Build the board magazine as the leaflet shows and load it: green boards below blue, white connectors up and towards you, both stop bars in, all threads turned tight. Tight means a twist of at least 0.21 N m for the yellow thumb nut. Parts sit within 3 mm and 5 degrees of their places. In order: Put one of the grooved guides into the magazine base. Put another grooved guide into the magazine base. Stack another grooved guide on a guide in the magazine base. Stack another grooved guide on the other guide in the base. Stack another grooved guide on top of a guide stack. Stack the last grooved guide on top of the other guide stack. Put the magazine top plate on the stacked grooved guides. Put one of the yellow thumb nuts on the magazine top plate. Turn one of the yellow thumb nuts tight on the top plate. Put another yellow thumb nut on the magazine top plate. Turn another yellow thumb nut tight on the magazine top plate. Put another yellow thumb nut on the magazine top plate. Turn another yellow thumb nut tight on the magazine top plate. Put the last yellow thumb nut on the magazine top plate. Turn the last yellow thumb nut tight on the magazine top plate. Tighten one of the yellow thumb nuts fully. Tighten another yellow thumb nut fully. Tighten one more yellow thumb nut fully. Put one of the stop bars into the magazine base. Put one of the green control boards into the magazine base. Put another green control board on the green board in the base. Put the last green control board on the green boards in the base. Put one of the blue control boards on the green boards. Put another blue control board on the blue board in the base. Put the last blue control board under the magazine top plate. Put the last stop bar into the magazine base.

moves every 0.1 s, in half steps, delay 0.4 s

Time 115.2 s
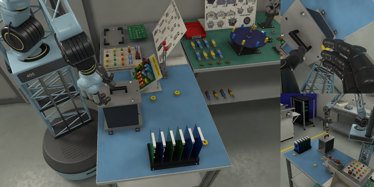C548 R456659390508599513451516414039t500432676i530498669m500495669r470498669e398509442

R613544565504440498500
R608556566501440498500
R603566566501442498500
R593578566501442498500
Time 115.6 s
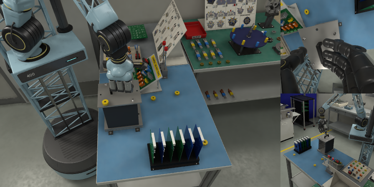C548 R480658402501599517490517402039t500435676i530498669m500498669r470498669e409513444

R587588561502440497500
R577596561502440497500
R568604560501442498500
R556612556501442498500e584582510
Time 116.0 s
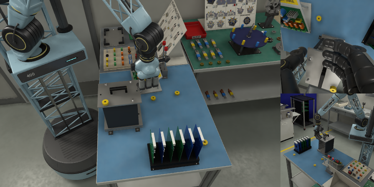C548 R502670415493598517531518407039t500435676i530498669m500498669r470498669e428523444

R542612552501444498500
R528594540501454498500
R516568526501468498500
R506536512501482498500
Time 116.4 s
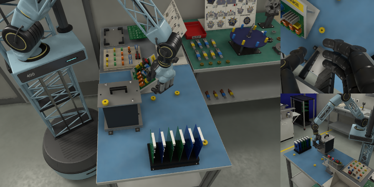C548 R517690428486598513567519428039t500435676i530498669m500498669r470498669e446538444

hold
hold
hold
R494522505t500499500
